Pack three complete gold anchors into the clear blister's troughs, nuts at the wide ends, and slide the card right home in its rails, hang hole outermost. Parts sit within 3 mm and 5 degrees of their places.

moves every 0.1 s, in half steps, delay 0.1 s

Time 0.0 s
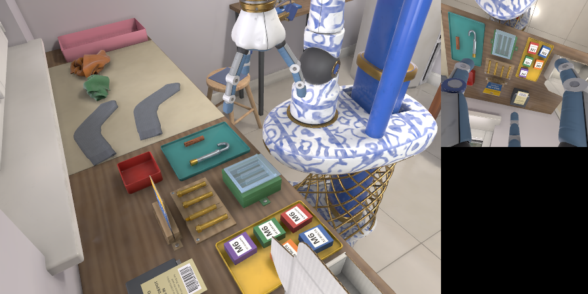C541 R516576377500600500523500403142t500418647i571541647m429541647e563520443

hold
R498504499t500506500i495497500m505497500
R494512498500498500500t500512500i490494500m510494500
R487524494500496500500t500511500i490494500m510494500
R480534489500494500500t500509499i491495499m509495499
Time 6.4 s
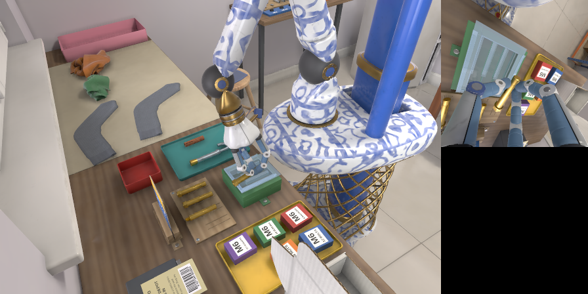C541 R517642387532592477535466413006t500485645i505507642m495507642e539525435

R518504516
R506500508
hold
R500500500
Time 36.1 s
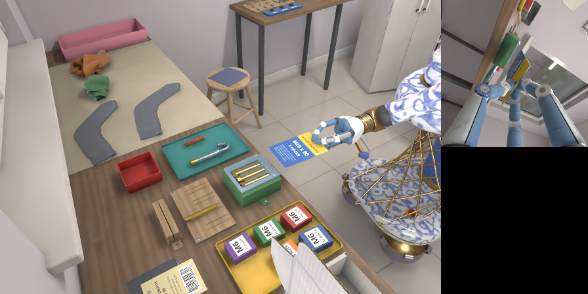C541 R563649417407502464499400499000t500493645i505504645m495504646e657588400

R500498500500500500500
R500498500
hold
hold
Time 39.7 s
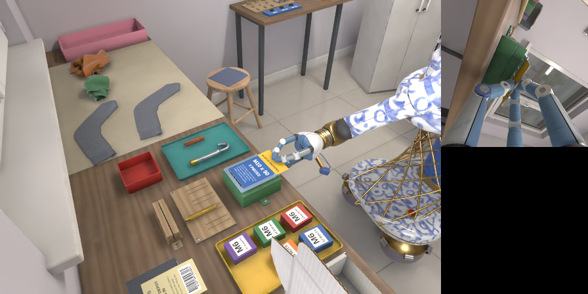C541 R531653404411499455500400501000t500493645i505504645m495504646e640597407

R489500494
R493498496
hold
hold
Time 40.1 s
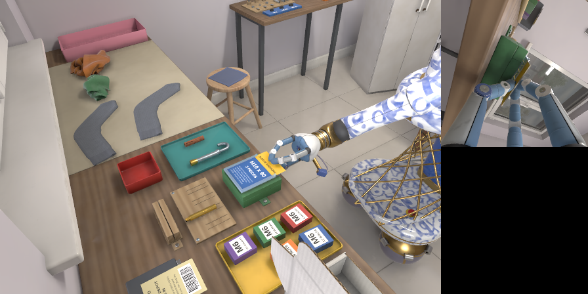C541 R530653403411499455500400501000t500493645i505504645m495504646e639598408

R496500499
hold
hold
Rt500521486i474484477m527483476
Rt500508496i490494494m510494494
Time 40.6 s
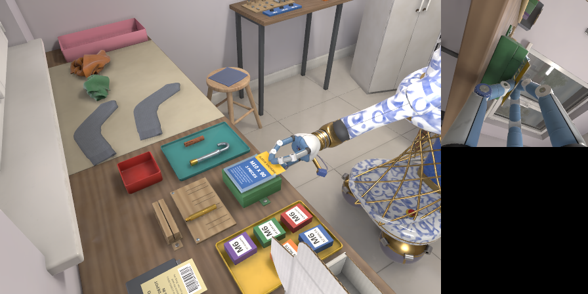C541 R530653403411499455500400501000t500493645i505504645m495504646e639598408

Rt500499500i501500500m499500500
Rt500499500i501500500m499501500
Rt500499500i501500500m499500500
Rt500498499i501500499m499500499
Rt500494499i505502499m494503499
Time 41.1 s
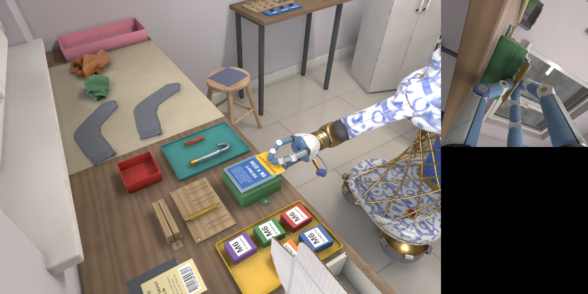C541 R530653403411499455500400501003t500490646i507506646m493506647e639597408

Rt500490500i510504500m490505500
R500500500t500492501i510504501m490504500
Rt500496501i506503501m494502501
Rt500499501
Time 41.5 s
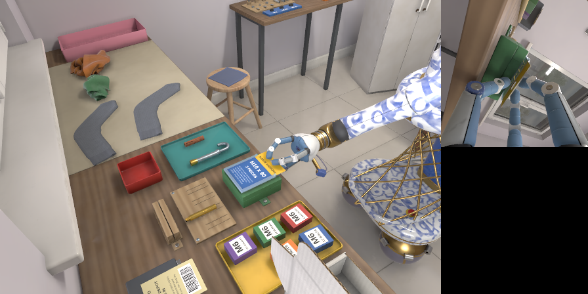C541 R529653403411499455500400501019t500481646i515509646m485509646e639598408

R505500504
R514498509t500496500i503502500m497502500
R527496513t500492500i507504500m493504500
R538496519t500492500
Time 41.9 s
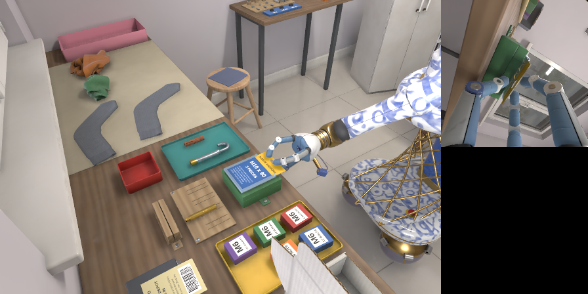C541 R531653404411499455500400501024t500480647i517510646m482510647e640597408

R549492524
R555486530e523482488
R554478528e528482486
R546474525
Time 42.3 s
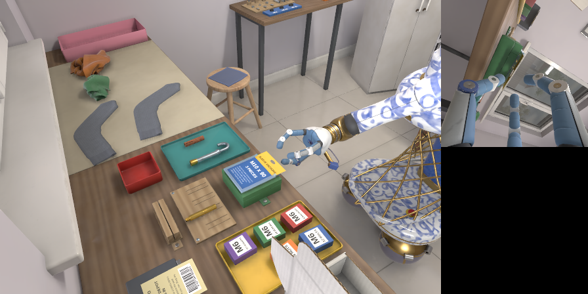C541 R542651410411500455500400501039t500472647i524514646m476514647e645592405

R532478517
R520484511
R509492505
R504496501
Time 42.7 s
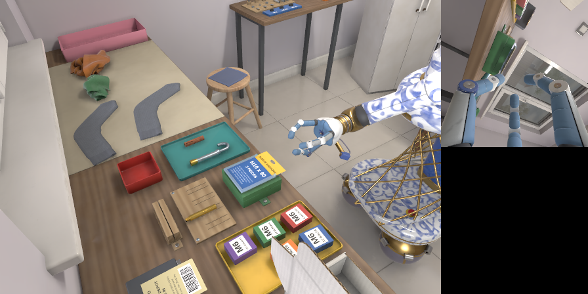C541 R549647413411500455500400501040t500472647i524514646m476514647e648589404

hold
hold
hold
hold
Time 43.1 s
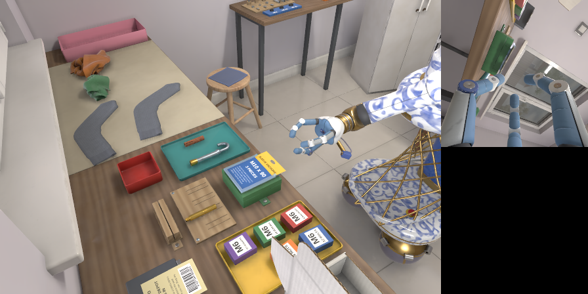C541 R549646413411499455500400501040t500472647i524514646m476514647e648589404

hold
hold
hold
hold
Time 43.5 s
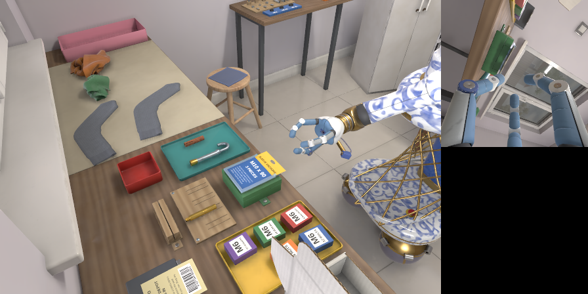C541 R549646413411499455500400501040t500472647i524514646m476514647e648589404

done
